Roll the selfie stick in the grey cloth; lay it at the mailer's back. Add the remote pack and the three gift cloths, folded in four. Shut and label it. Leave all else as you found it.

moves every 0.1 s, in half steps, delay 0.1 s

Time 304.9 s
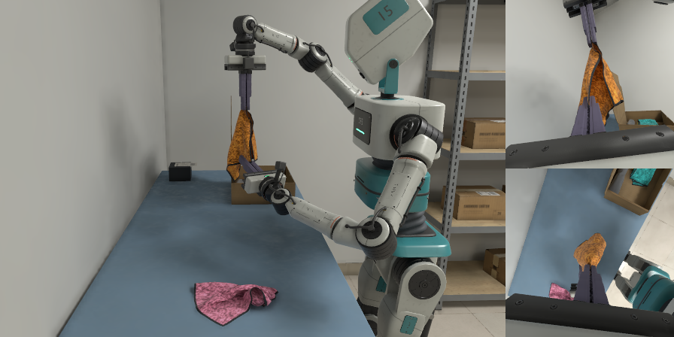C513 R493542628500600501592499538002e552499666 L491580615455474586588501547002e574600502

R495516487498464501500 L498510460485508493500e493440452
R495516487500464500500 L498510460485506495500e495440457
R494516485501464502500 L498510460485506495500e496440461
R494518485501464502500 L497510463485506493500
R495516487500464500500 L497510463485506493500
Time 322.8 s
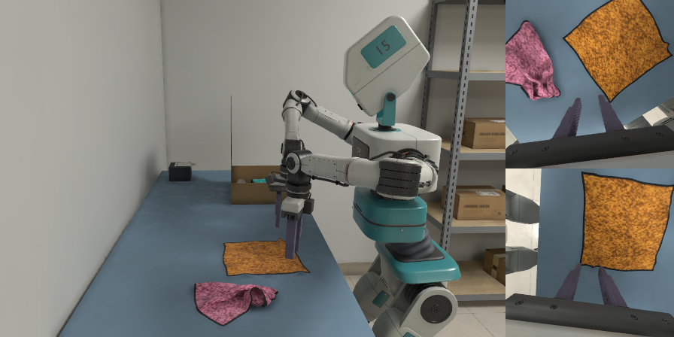C513 R526638610494600500400494494040e540541679 L527633544496600503530498595040e575560483

R485498501500500496500 L486498497495466493500
R487500500 L489500498495470493500
R491500499 L494500500498482494500
L497500499499494498503
hold
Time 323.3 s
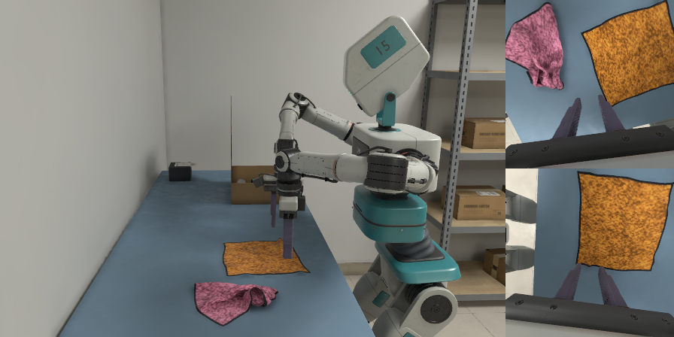C513 R524637610497600500400497494040e540542679 L524632544501600500509500600040e571558486

L500500500
hold
hold
hold
R494500500499500498503 L494500500500484500500
R487502500499500498505 L487502500500470500503
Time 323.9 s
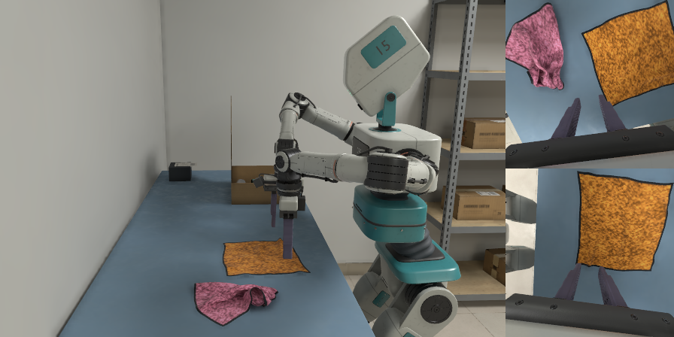C513 R523637610497600500400497494040e539543679 L524632544500600500504500600043e570558486

R485504499 L486504503500464500500
R484504497500500500505 L487504505500464500504
R484502497 L485504506500464500500
R482504498499498498500 L486506507500464500506e487492511
R482506498 L486508507500466500500e489490510
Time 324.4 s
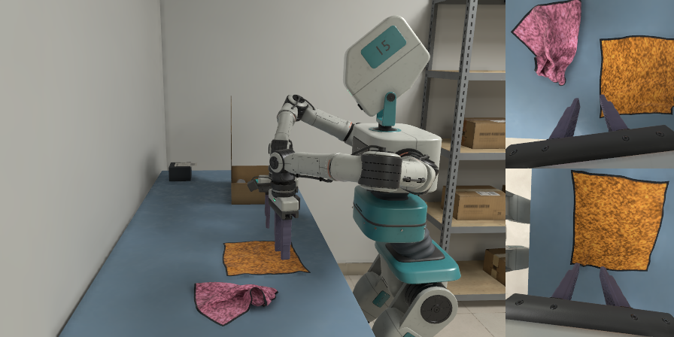C513 R519638610498600500400498494047e538545678 L520634545501600500469500595049e567558488

R484506497502500499504 L486508509501466502500
R484506497502500499500 L486508509501464502500
R484506497 L486508509500464500503
R484506497499498498500 L487508511500466500500
R484506497499498498503 L489508510500466500500
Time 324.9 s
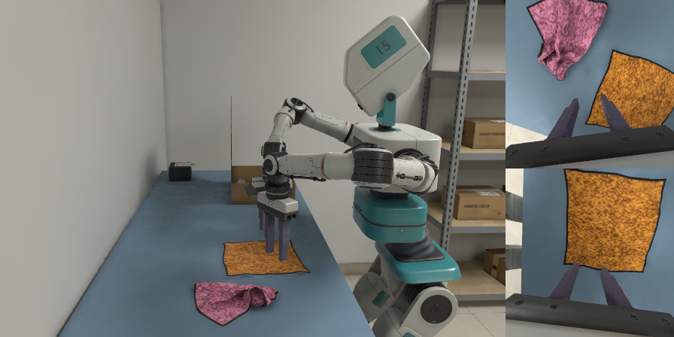C513 R514640609500600500400500493051e537548676 L516636548500600500439500579052e564557491

R486506497 L490508508500464500500
R489506498 L491508510500464500500
R489506498 L492510512500464500500
R489506498 L492510512500466500503
R490506495 L493510509500466500500
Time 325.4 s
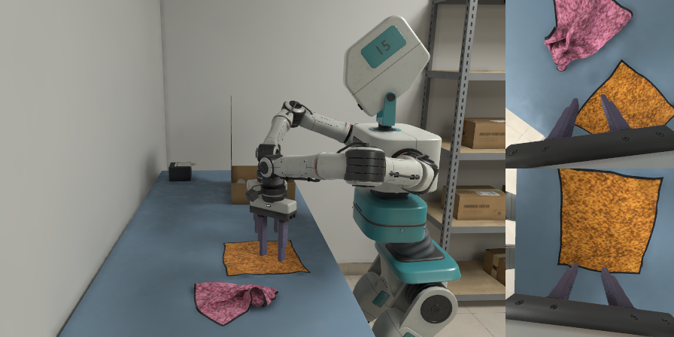C513 R511642608500600500400500493054e536550675 L513639551500600500416500554052e560557494

R490506495 L493512511500464500500
R490508497 L492512514500464500500e488494513
R490508497 L492512514500466500503
R492508496 L492514514501466502500
R492508495 L495516515501464502500
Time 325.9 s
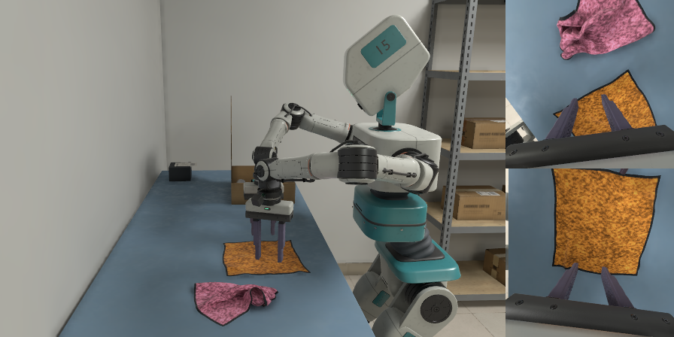C513 R508644607500600500400500493054e535552673 L511642554500600500403500522055e557557497

R492506495 L497514514500464500500
R494506496 L495514515500466500500
R495506498 L497512514500472500500
R497506497 L499508509500480500500
L500504504500490500500
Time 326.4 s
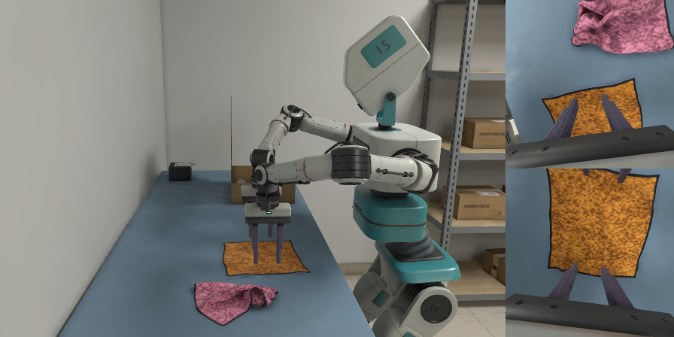C513 R506646606500600500400500493054e535554671 L510646558500600500400500494055e554558500

hold
hold
R498506501 L500506500
R498514501 L500514500
R499520498500498500500 L500520500500498500500
R499520498e499504492 L500522500
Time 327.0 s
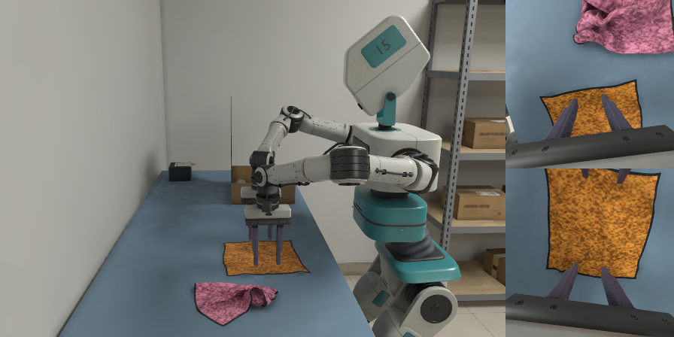C513 R506648606500600500400500492054e534555671 L510648558500600500400500492055e554559500

R500518500500498500500 L499520498500498500500
R500516500 L500516500
R500512500 L500512500
R500510500 L500508500
L500506500500500500497
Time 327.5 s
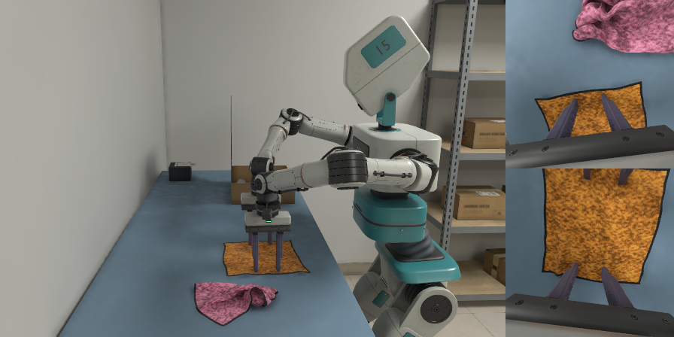C513 R506652606500600500400500491054e534556670 L510652558500600500400500491055e553561501

R498506501 L500508500
hold
L500508500500500500509
hold
hold
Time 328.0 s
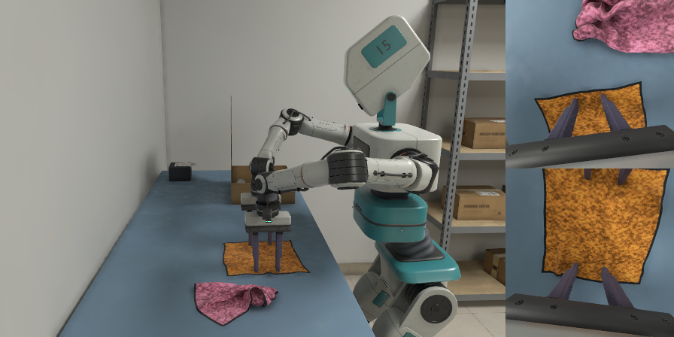C513 R506652606500600500400500491054e534556670 L510652558500600500400500491052e553561501

hold
hold
hold
R498508501500500500492 L502508499500500500492
hold
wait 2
